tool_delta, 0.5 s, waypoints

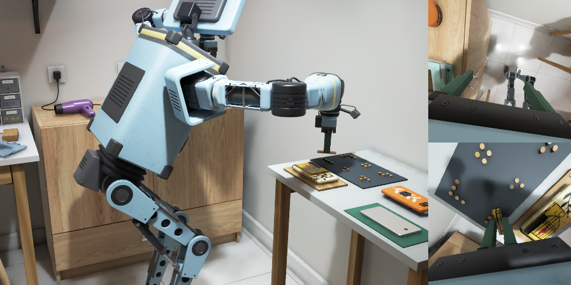R 387 530 1573, 0 100 0, -22 0 -97, 14. L -29 347 2171, 0 100 0, 43 0 -90, 110. Base. Camera 590, 0 31 95, 100 0 0

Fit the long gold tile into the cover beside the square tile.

R466572503499500593495 L500500500 B500500500
